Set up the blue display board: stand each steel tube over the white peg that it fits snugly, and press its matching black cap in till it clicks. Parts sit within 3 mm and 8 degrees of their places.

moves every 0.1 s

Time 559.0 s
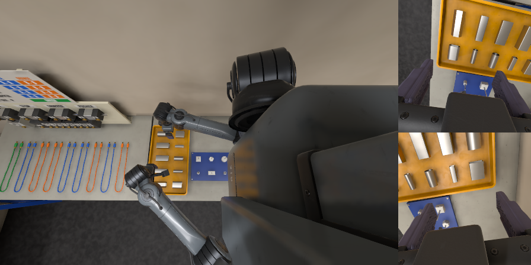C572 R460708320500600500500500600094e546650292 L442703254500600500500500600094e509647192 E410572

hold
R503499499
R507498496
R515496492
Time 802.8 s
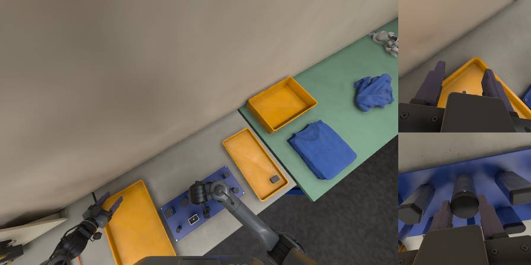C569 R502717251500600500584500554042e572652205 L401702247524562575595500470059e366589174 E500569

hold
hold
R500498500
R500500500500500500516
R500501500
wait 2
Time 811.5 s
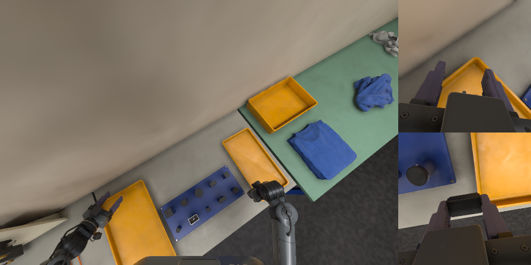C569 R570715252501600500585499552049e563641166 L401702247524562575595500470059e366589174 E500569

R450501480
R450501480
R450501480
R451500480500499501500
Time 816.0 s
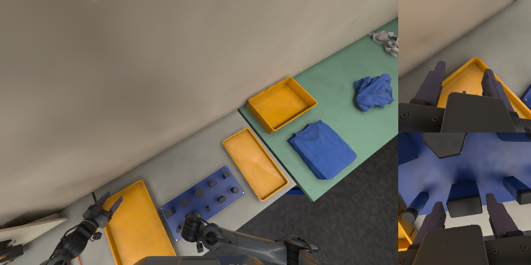C569 R495724220500600500585500553065e583650204 L401702247524562575595500470059e366589174 E500569

hold
hold
R501493498
R503485495
R509475486
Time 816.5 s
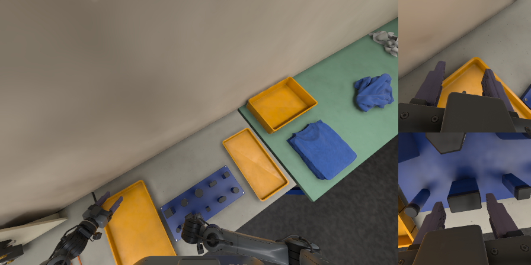C569 R496720219500600500585500553065e584649205 L401702247524562575595500470059e366589174 E500569

R516466476
R521468467
R523477464
R519487471
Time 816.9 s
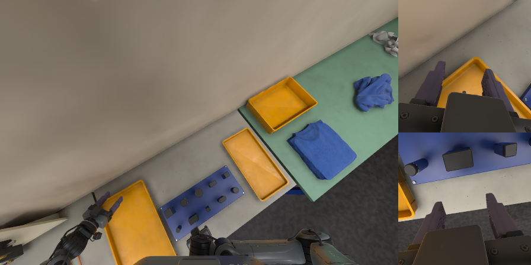C569 R504707206499600500585500553065e595646212 L401703247524562575595500470059e366589174 E500569

R512495482
R505500491
hold
hold
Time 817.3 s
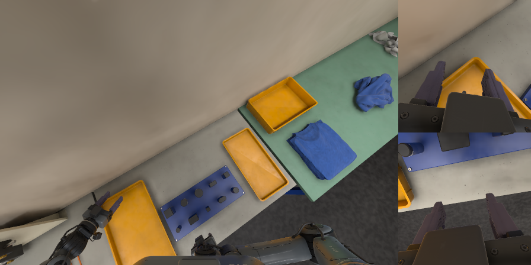C569 R508706201500600500585500553065e597645215 L401702247524562575595500470059e366589174 E500569

hold
hold
hold
hold
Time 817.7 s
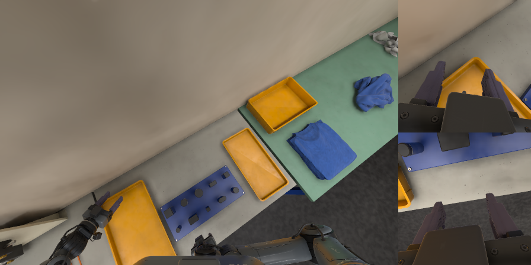C569 R508706201500600500585500553065e597645215 L401702247524562575595500470059e366589174 E500569

hold
hold
hold
hold
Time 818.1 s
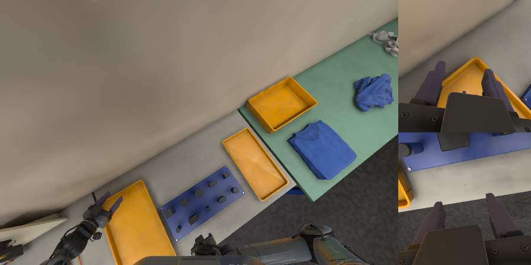C569 R508706201500600500585500553065e597645215 L401702247524562575595500470059e366589174 E500569

done
